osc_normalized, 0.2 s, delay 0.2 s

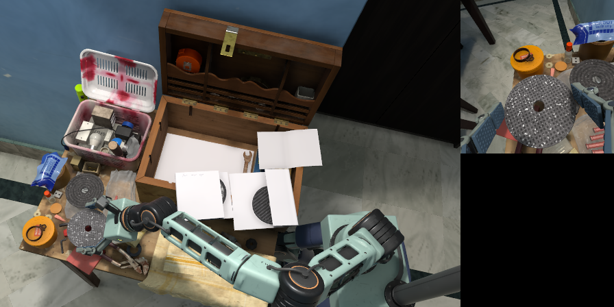R 792 -40 101, 71 -8 -70, -8 -100 4, 109. Camera 538 290 1240, -11 -44 -89, -99 2 11

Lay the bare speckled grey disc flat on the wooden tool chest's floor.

[-0.122, -0.114, 0.238, 0.030, 0.036, -0.073, -0.44]
